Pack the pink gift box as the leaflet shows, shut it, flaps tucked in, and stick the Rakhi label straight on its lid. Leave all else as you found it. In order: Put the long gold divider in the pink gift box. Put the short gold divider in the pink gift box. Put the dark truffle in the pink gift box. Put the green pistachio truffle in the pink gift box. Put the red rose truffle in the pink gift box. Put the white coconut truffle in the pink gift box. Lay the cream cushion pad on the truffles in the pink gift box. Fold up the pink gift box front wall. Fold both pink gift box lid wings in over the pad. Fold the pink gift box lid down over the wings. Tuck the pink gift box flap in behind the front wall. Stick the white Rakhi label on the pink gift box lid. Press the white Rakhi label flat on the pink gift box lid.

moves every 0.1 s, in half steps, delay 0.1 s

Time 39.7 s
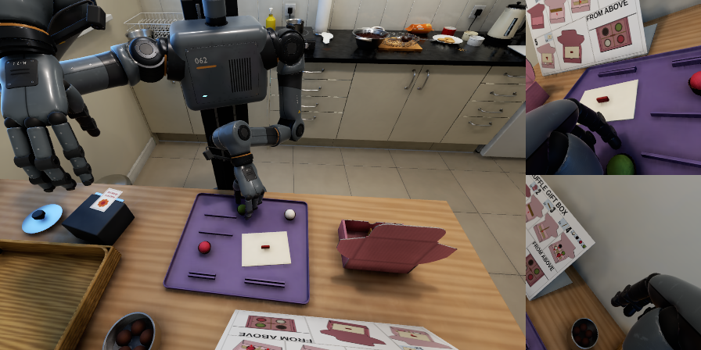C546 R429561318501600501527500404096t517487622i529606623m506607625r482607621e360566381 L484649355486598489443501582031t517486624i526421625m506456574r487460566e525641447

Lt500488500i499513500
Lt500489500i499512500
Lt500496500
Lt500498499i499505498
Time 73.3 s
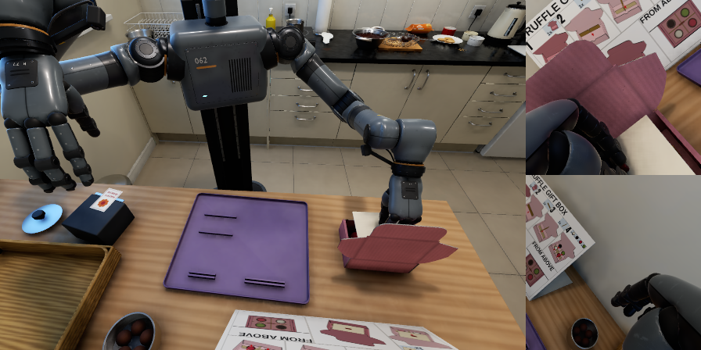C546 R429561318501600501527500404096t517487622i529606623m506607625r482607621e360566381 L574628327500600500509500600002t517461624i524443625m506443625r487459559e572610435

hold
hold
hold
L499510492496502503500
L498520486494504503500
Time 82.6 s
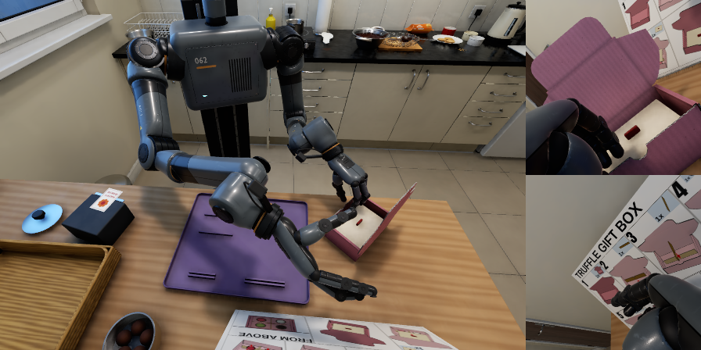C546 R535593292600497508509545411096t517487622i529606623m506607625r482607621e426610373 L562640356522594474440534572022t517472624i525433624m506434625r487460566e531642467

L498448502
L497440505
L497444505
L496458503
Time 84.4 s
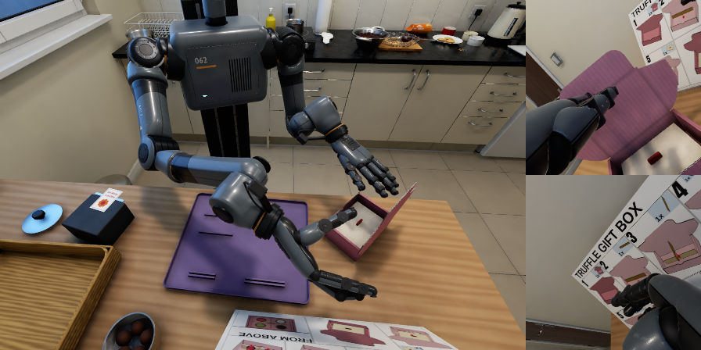C546 R535592292600497508509545411096t517487622i529606623m506607625r482607621e426610373 L561624356522594474440535572028t560398575i533359599m506349604r479361602e533642458

Rt534523502i501509496m500508499r500503499 Lm500500499
Rt557553490i503525485m500520496r499512495
Rt554580470i504534476m500537484r498524488
Rt517589454i503528477m500535480r497527484 Lt501500500
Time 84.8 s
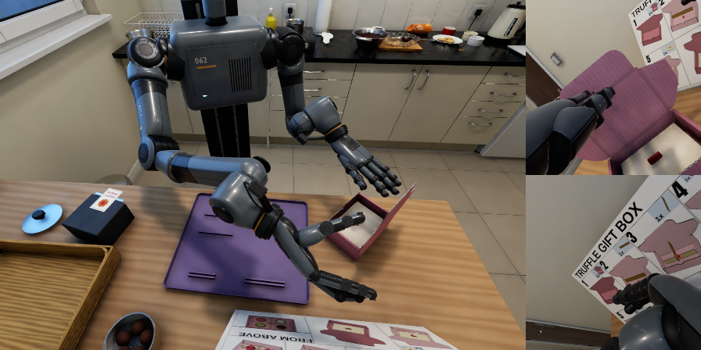C546 R535592292600497508509545411096t537498624i529610622m506612624r482608621e426610373 L561624356522594474440535572028t558397574i533358596m506348602r478356598e533642458

Rt488567461i502515485m500519487r497524482
Rm500510491
Rt487512494i500504496m500505495r499507492
Rt492505498
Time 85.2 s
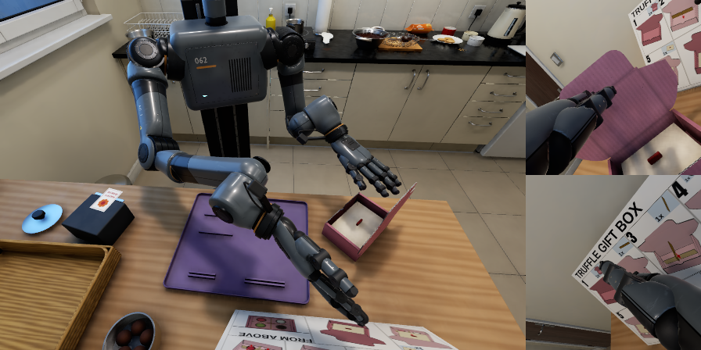C546 R535592292600497508509545411030t567598576i533639601m506649606r478641600e426610373 L561624356522594474440535572029t560398574i533358596m506347601r478356597e533642458

R505496503502502502500t494503499 L498504502496498503500t498499500
R516488510507504507500i500503496 L497514506489494506500e498504533
R536488523512506512500e517480490 L493532511477490507500e505502564
R556500541512510516500e516470484 L492548517467486507500t500500499e488502588
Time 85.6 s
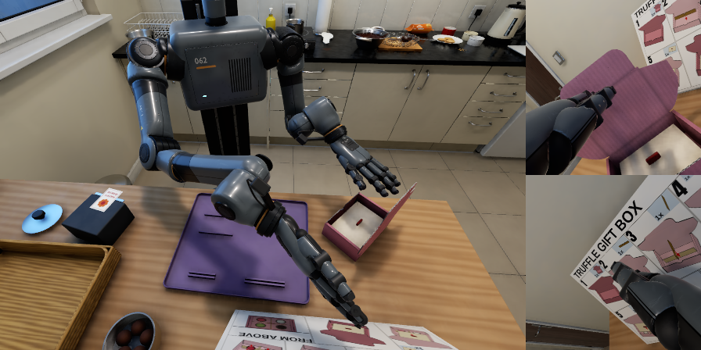C546 R537592292600499507507548413028t559603574i533642598m506653602r478644597e428609373 L561626357521593471438536569028t559397574i533358596m506347601r478356597e533642461

R566520553508514515500i500502498e517478492 L495556521463484507500t501500500e463498596
R568536565501512506500i500503497e526506513 L499554522461486509500t499500500e468490591
R560548566493504495500i500502498e529534532 L505550522459488514500e475486582
R550554558488492484500i500502497e517544538 L515544522458490520500e469486569
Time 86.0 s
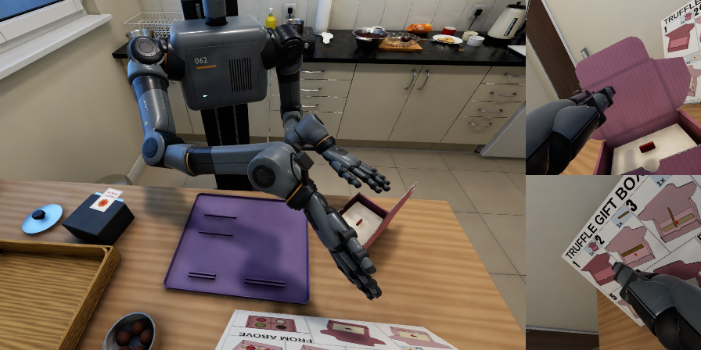C546 R548594301600508500495553415028t558603574i533642598m506653602r478644597e432606372 L560635360521585452430547553028t559397574i533358596m506347601r478356597e528641481

R540548541487482482500 L527532522457492526500e482484557
R527532520492480487500i500500499 L537518521458492530500e492484546
R515516506497486494500i500499501 L545502516461496536500e498488529
R504506501500494498500 L552488513463500539500e502494516
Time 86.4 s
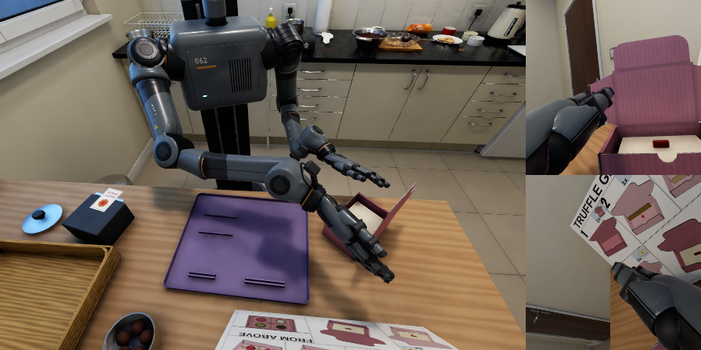C546 R559605313600498508509546412029t558603574i533644595m506653602r478644597e435612377 L565642364511566426417547530028t557397574i533358596m506347601r478356597e524638494

L558474508467500541500e521496507
R500498500 L559464500471502540500e543492502
L558456494474504542500
L557448488476504544500
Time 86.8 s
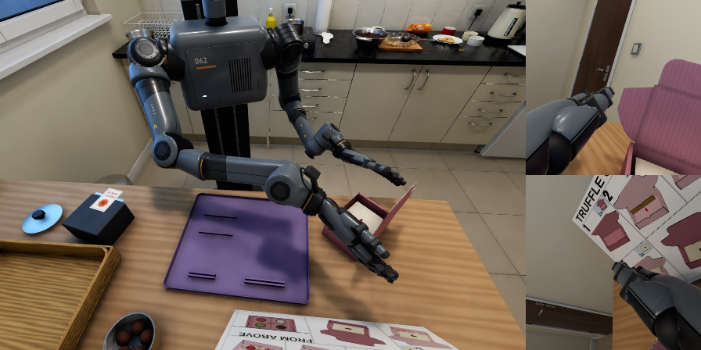C546 R560606313599497511511546412028t558603574i533643596m506653602r478644597e435611376 L576637365493546411406526521028t557397574i533358596m506347601r478356597e529636496

L554440480478504545500
L551434473480502547500
L547432463482500547500
L540430452482500547500e568482452
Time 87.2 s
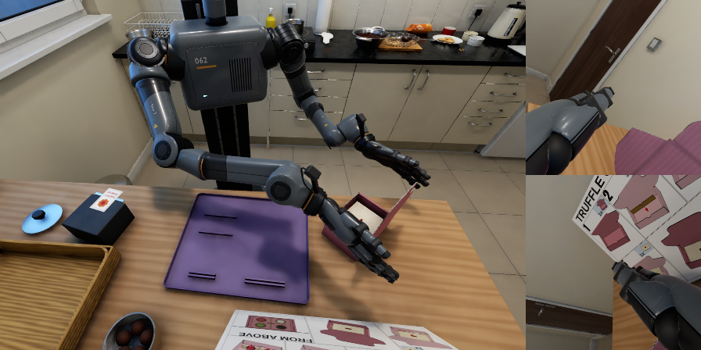C546 R560606313599497511511546412028t558603574i533643596m506653602r478644597e435611376 L588623361477524406403495522028t557397574i533358596m506347601r478356597e546632494

L526432442484498547500
L511442432488494544500
L499458436491492536500
L491480449495492523500
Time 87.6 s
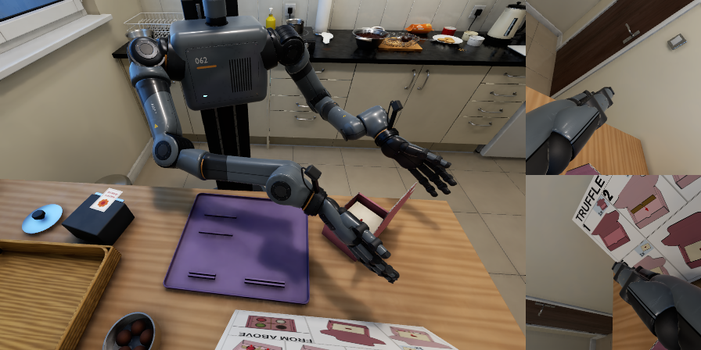C546 R560606313599497511511546412028t558603574i533643596m506653602r478644597e435611376 L594609350473504404409467524028t557397574i533358596m506347601r478356597e557630480

L490494471497494510500
L494498489
hold
hold
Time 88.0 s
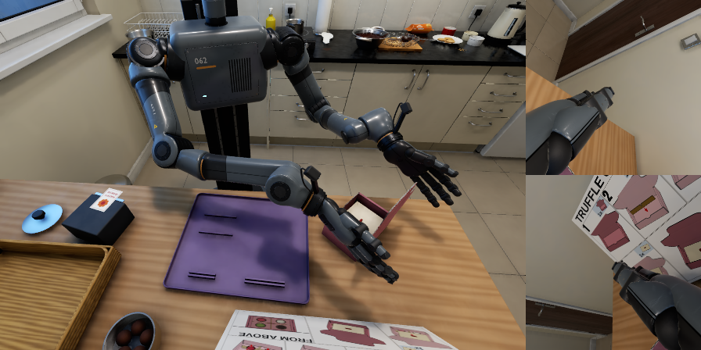C546 R560606313599497511511546412028t558603574i533643596m506653602r478644597e435611376 L593605340478497403414454521028t557397574i533358596m506347601r478356597e555633469

hold
R509502505 L491500493
R516506512 L482500488e492504489
R513504518500504500500 L479500491500496500500e484510488
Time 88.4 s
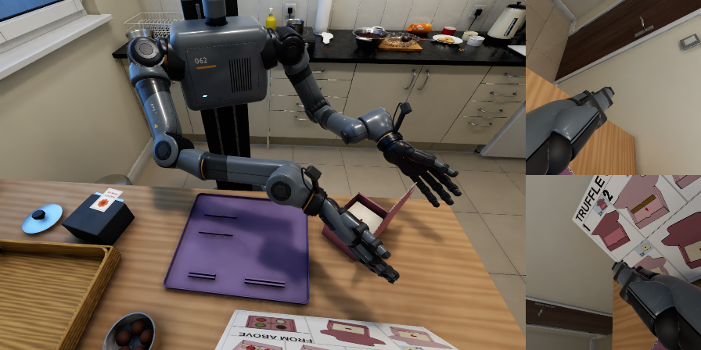C546 R561606313599497511511546412028t558603574i533643596m506653602r478644597e436611376 L592605340478497403413455521028t557397574i533358596m506347601r478356597e554634469

R505502522500508500500 L477500497500492500500e474514489
R499498522500508498500 L476500501500492500500
R497496525500508498500r500499501 L477498505498492500500
R502498526500508500500r500499502 L474500502498492500500
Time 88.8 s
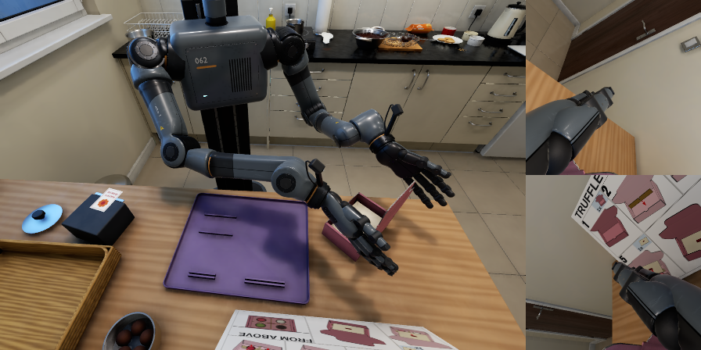C546 R562607317600497507507546411028t558603574i533643596m506653602r478645596e438615381 L588605339482497402413455517028t557397574i533358596m506347601r478355597e550636467

R508498527502508498500r500497504e509516521 L471498496498492502500
R510498527502506498500r500499502e508510515 L473498494498494502500
R509498523502504498500e506508511 L477500493498496502500
R509500521500504498500e505506509 L477500493500496502500r500501501
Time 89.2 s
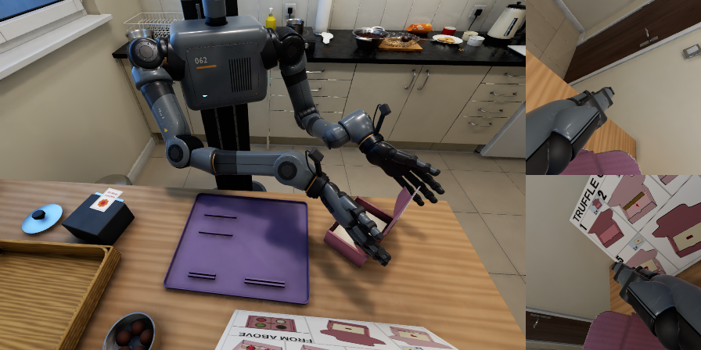C546 R563607322600497501502546411028t558603574i533643596m506653602r478644597e439619386 L583605339488497401412455512028t557397574i533358596m506347601r478355596e543639464

R511500521500504498500e505504507 L477498493500496500500
R511498521e506500503 L479498491
R513498522e506498501 L478500489
R515500520502500500500r500498503e506496501 L480500487498498500500
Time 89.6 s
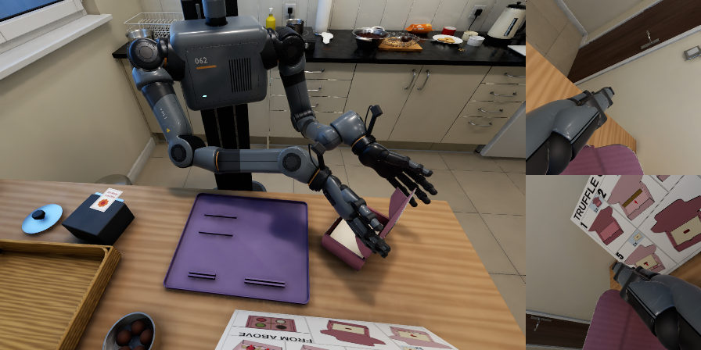C546 R565606326600497498500545411028t558603574i533643596m506653602r478646595e440620387 L579605338491497400411455510028t557397574i533358596m506347601r478356597e539640462

R512500516500502500500e506496499 L482500488
R508500511
Rr500499502
Rr500498503 L498502498r500502503
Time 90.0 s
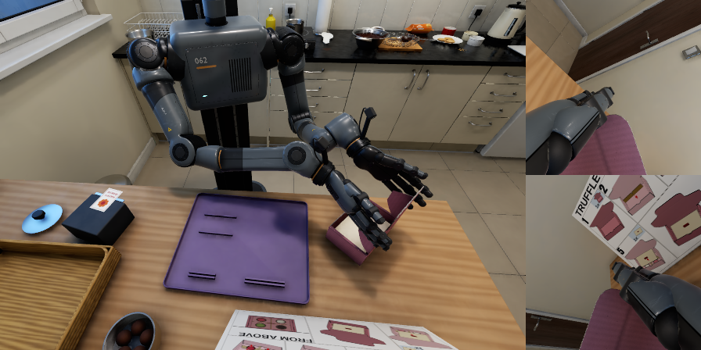C546 R567606330600497497498545411028t558603574i533643596m506653602r478647595e441619387 L575605336492497400411455509028t557397574i533358596m506347601r478354595e536641460

Rr500497504
Lr500503504
hold
Rr500496504 Lr501504505
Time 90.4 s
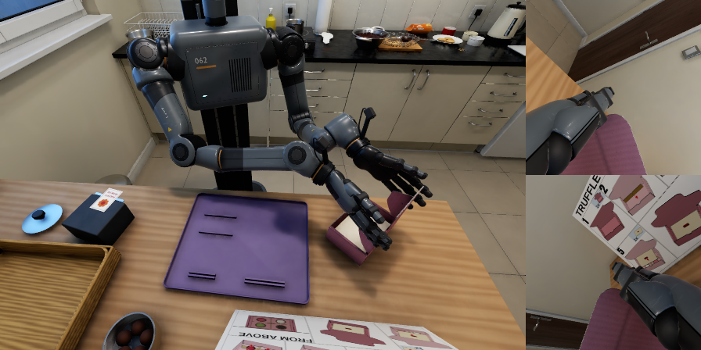C546 R567606330600497497498545411028t558603574i533643596m506653602r478647595e441619387 L575605336492497400411455509028t557397574i533358596m506347601r478354595e536641460

R502504502 L500504498
R502510500502498498500e495498495 L500512498r501505505
R497512506r501495505e489502493 L494514503498500502500r501505505
R490510514502498498500 L487512510r500504504
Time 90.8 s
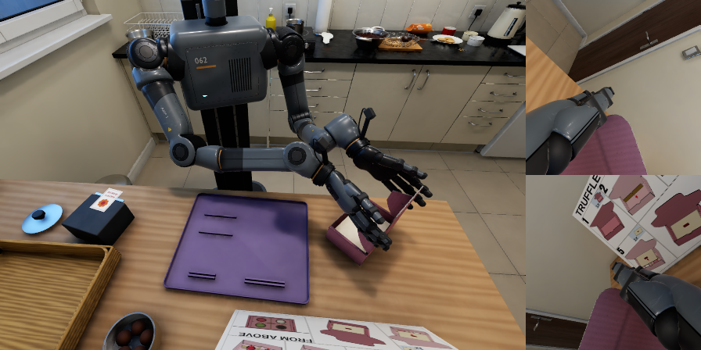C546 R567607330600497497499545410028t558603574i533643596m506653602r478646595e441619387 L575606336492497400411456509028t557397574i533358596m506347601r478355596e536641460

R486508518499498496500r501495505 L482508515496500501500r500503504
R487510520499498494500r501495505 L480510517494502499500
R487510520499498494500r500496504 L482512517494502499500e482504529
R487512520499496492500r500497504 L482514517494502499500e484502530
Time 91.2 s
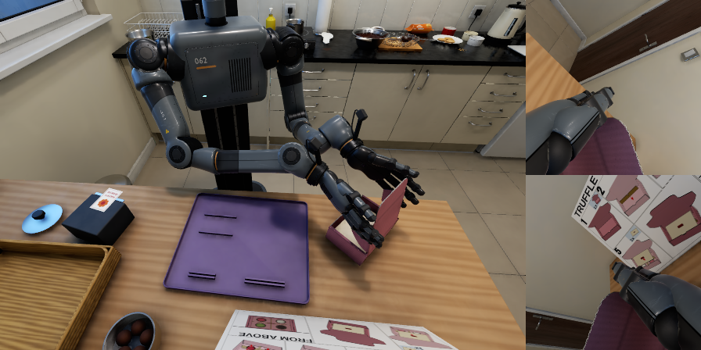C546 R564609333600496497499543410028t558603574i533643596m506653602r478644597e437622388 L572608339492495400410458509028t557397574i533358596m506347601r478355597e532642464

R487516520499496492500 L482514517494504499500r500503503e482502531
R486516518499494494500e485524526 L484516516494506501500
R486516516499492494500r501496505e486524528 L484516514492506501500
R486516516499492492500 L486518514492508499500
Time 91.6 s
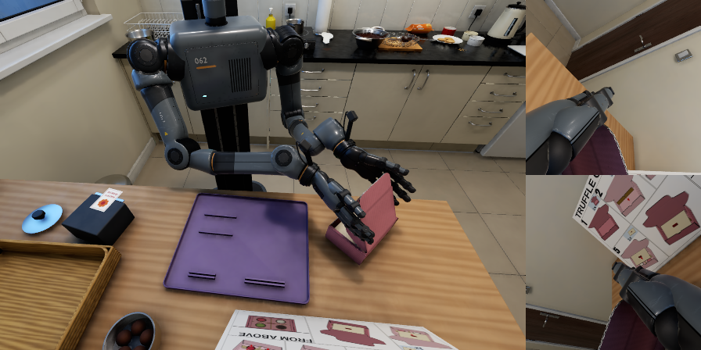C546 R560612337600493500503540408028t558603574i533643596m506653602r478644597e434627393 L569610343490492401409461512028t557397574i533358596m506347601r478356597e529643471

R488518516499492492500 L486520514494508499500
R488520514499492494500e487518526 L488520514494508501500r500504504
R490522514499492494500e489516526 L488522514496508501500
R491522511499494494500 L489522512496506503500
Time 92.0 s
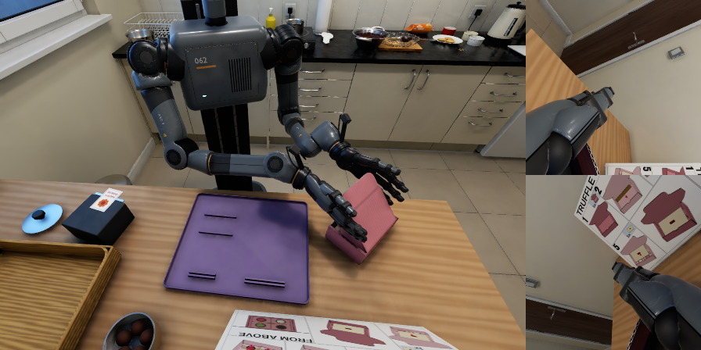C546 R557615340599489504508537407028t558603574i533643596m506653602r478644597e430631398 L566614347486489402408464517028t557397574i533358596m506347601r478355596e525642477

R495516509 L491518507496504503500r500504504
Lr501504505
hold
hold
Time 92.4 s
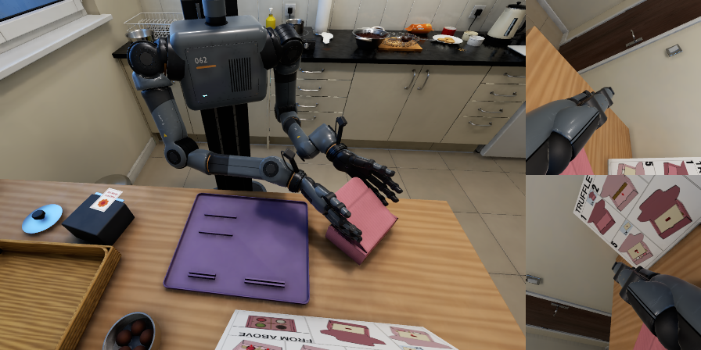C546 R555618342599488506510535407028t558603574i533643596m506653602r478644597e429633401 L564617349484488402408465520028t557397574i533358596m506347601r478356597e523642480

R495498491 L509500505
R485496482 L520498511
R481496476 L527496517
R481496476r500502497 L525496517r500499499
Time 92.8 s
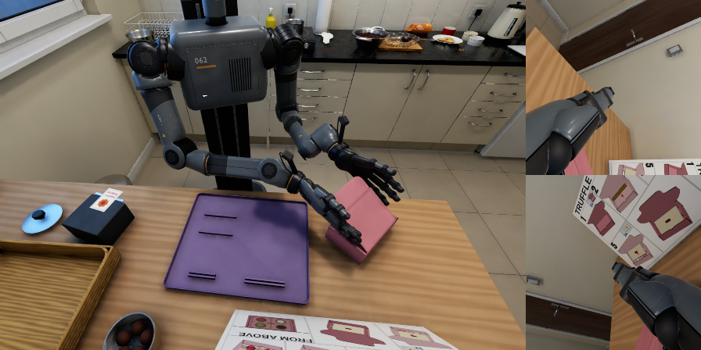C546 R554618340599487507511536407028t558603574i533643596m506653602r478642600e428633400 L566617350483488402409465520028t557397574i533358596m506347601r478358600e524641481

R488498486r500503496 L514498512r500497496
R495500495r500503496 Lr500497496
Rr500502498
Lr500499499
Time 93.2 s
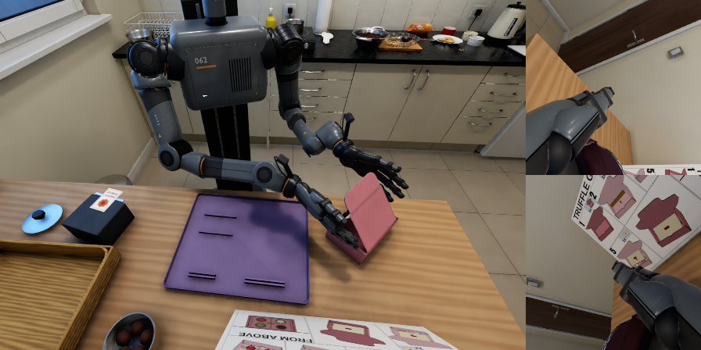C546 R551617337599487507511536407028t558603574i533643596m506653602r478643598e425632397 L570616352483487402409464521028t557397574i533358596m506347601r478357598e527641484

R498498500500498502500 L504500497
R497494505497494508500 L517500494506498499500
R495488509492492517500 L534504485516498496500e542498482
R494478515486488532500e456442413 L552516469529500490500e585486474
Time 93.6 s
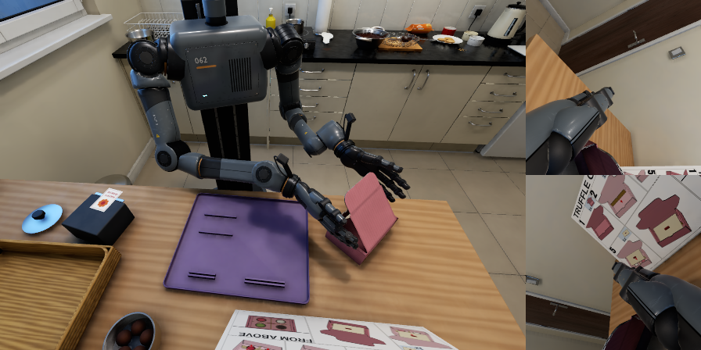C546 R551617337599490509512536407028t558603574i533643596m506653602r478644597e423631394 L571616352484489402409464519028t557397574i533358596m506347601r478356597e529640483

R493468523482482543500e455412395 L562524455541504486500e627466466
R490464528480478547500 L560522451546512485500e640446462
R488464530481478549500 L548520451548520485500
R484462530480476547500 L532516455544526486500
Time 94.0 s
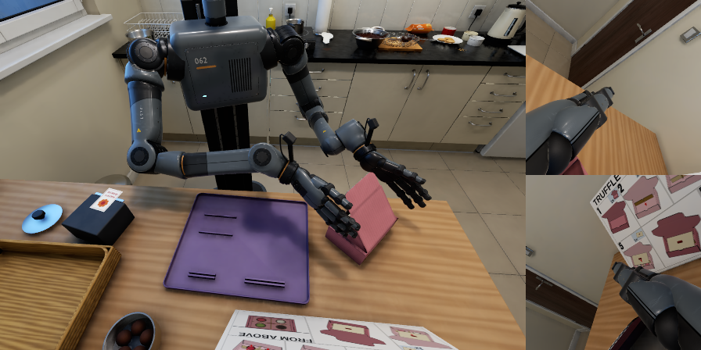C546 R549611342596519520514528405028t558603574i533643596m506653602r478644597e414614374 L584621343480517403407467514028t557397574i533358596m506347601r478356597e553634476

R482464531480474545500 L521512461539530487500
R482466529482474543500 L513508466535532487500
R484466528484472543500 L508504471533534487500
R484470530484470543500e511384478 L505502475529538490500
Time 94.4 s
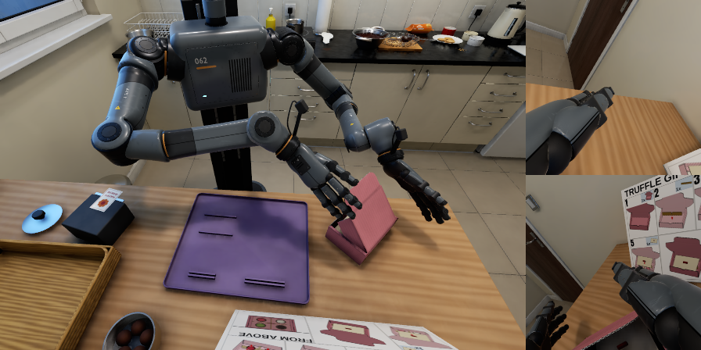C546 R545604348579552531523521405028t558603574i533643596m506653602r478644597e412588361 L589625334463546419408471525028t558397574i533358596m506347601r478356597e574617467

R484472530484470545500e522394487 L501498478527542492500
R482478533486468544500e528414496 L498496484525544492500e533434459
R483480535488466544500 L494494489522544495500
R485484534490466544500 L491492493518544496500
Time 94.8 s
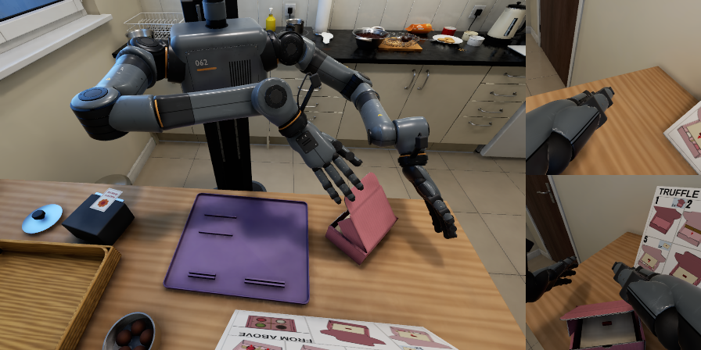C546 R541600354554575538536520409028t558603574i533643596m506653602r478644597e416566358 L589626330448562441415470544028t558397574i533358596m506347601r478356597e584602459

R489494534490466544500 L488496500516546498500
R492498533492464544500 L490492503512546500500
R495504535494464543500 L489492508510546501500
R499510535494466543500 L486494514506550503500
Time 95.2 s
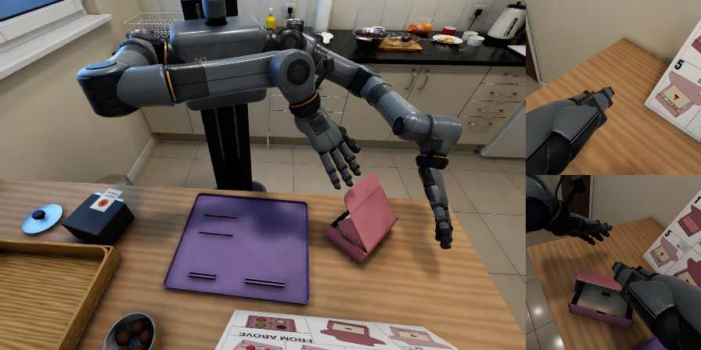C546 R536598363511590541553529420028t558603574i533643596m506653602r478644597e426555360 L586624331433569474437464568028t557397574i533358596m506347601r478356597e585595450

R502514532494468541500 L480494519505552507500
R505514523494474533500 L479496525503554510500
R508512511495482523500 L480498529500554512500
R503506504 L476502532498554514500
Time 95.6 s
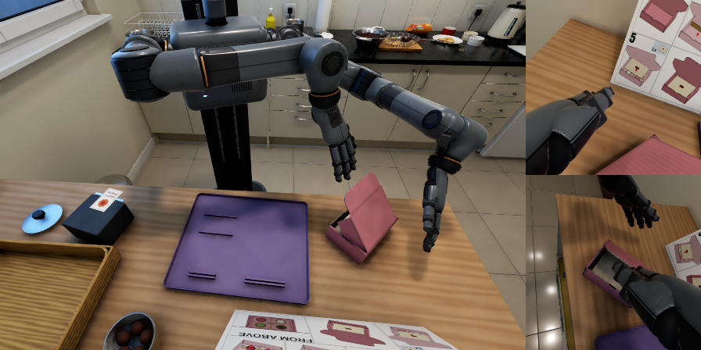C546 R536600369478590537559542432028t558603574i533643596m506653602r478644597e441550365 L583623335426567501464459584028t558397574i533358596m506347601r478356597e584593441

R500500502498498502500 L474506532496550515500
L475508526496538513500
R500500500500500500500 L480508519497526510500e494496485
R500500500 L489506510499514506500e499492492
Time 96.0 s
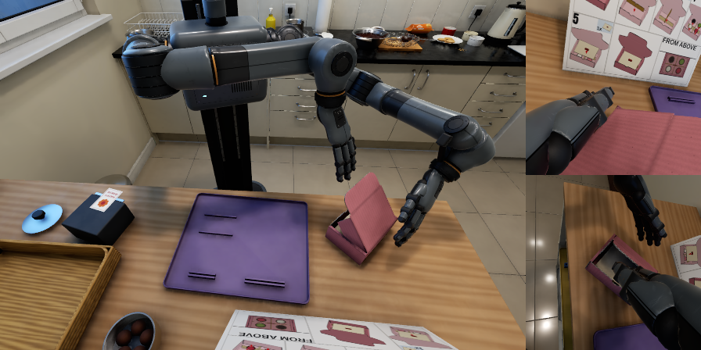C546 R536601370469589534560546434028t558603574i533643596m506653602r478644597e444550366 L577624343425559531506460591028t558397574i533358596m506347601r478356597e581594434

L499502504
hold
hold
hold
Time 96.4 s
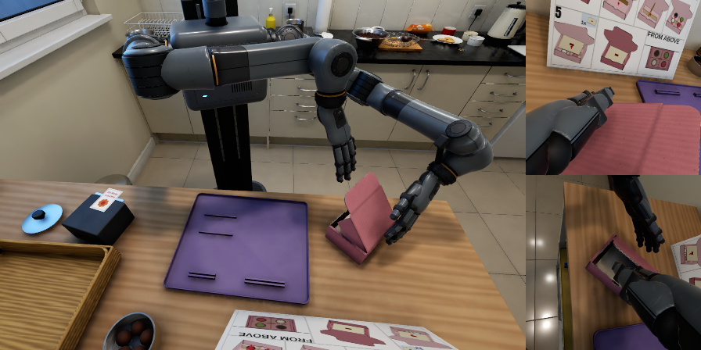C546 R536602370469589534560546434028t558603574i533643596m506653602r478644597e444550366 L575625345426557535513461591028t558397574i533358596m506347601r478356597e581593433

Rt511493504i499495505m500498502r500499502
Rt523468520i498487514m500487511r502480515
Rt514438538i497472523m500476518r507429519
Rt480415545i497471521m500463519r509402486
Rt445416531i498480512m500467512r506423456
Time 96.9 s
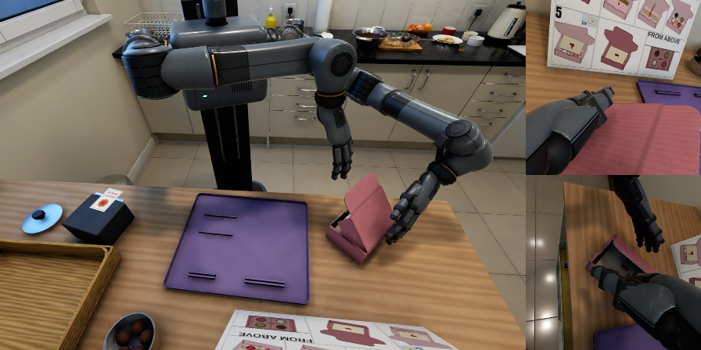C546 R536601370469589534560546434043t578575592i532630610m506640613r481618615e444550366 L575625345426557535513460591028t558397574i533358596m506347601r478356597e581593433

Rt449442513i499488506r502465451
Rt465469499
Rt485487496
Rt492494498r500500498
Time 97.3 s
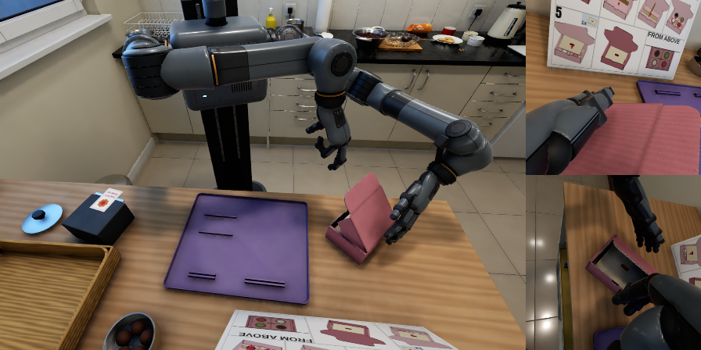C546 R536601370469589534560546434096t525493624i529607623m506608624r487540569e444550366 L575625345426557535513460591028t558397574i533358596m506347601r478356597e581593433

hold
hold
hold
R502500498
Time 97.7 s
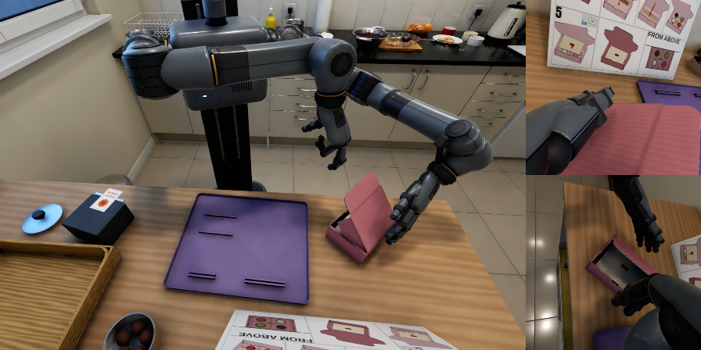C546 R536601370469589534560546434096t517487622i529606623m506608625r487540567e444550366 L575625345426557535513460591028t558397574i533358596m506347601r478356597e581593433

R516500486502500502500 L496506503
R531502474507500505500 L493512507
R543504462509500509500 L493514509
R549506457509502509500 L493514511
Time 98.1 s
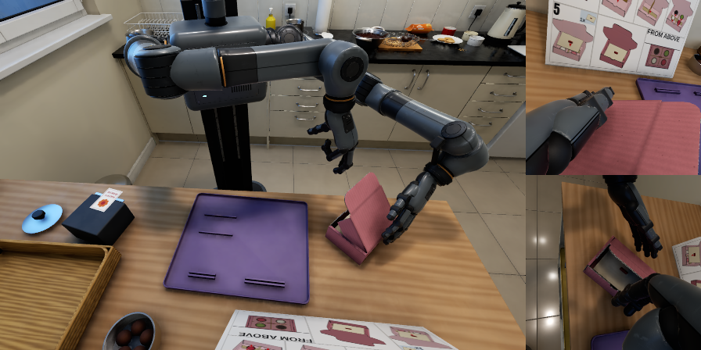C546 R540602366467587537559550436096t517487622i529606623m506608625r487540567e449551368 L574627346426557535513460591028t558397574i533358596m506347601r478356597e581594434

R540510466505502505500 L491514511
R525514476502500502500 L491512509
R512518486 L493506505
R503522494498500498500 Lm500501502
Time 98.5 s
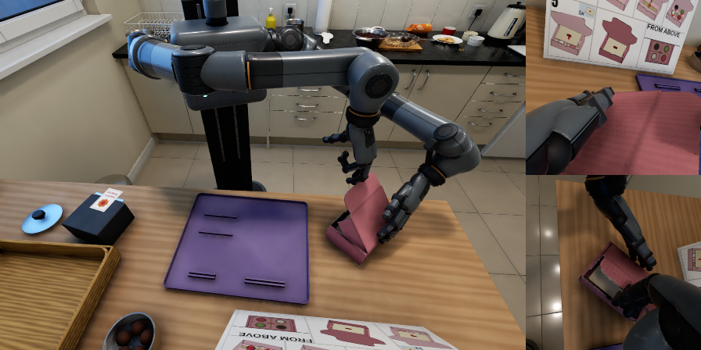C546 R548604359464584541556555438096t517487622i529606623m506604625r487540567e463554378 L573629348425557535513461591029t558397574i533358596m506346599r478356597e582596437

R496530503495500497500m500505499 Lm500501502
R489534508495500497500m500508498e468500472 Lm500502503
R486534512497500496500m500511498e466502472 Lm500504505
R486530512497500496500m500512497
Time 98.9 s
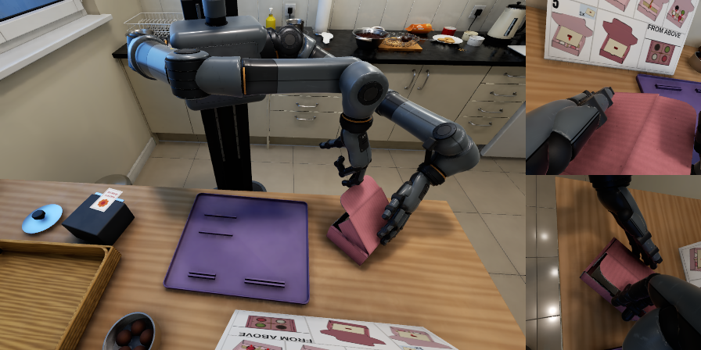C546 R546610361465586538558551436096t517487622i529606623m506600626r487540567e460555375 L573629348426557534512461591030t558397574i533358596m506344597r478355595e582596438

R491520505m500513497 Lm500505506r500502502
Rm500514496 Lm500505506r500502503
Rm500514496 Lm500506507
Rm500514496 Lm500506507r500503504
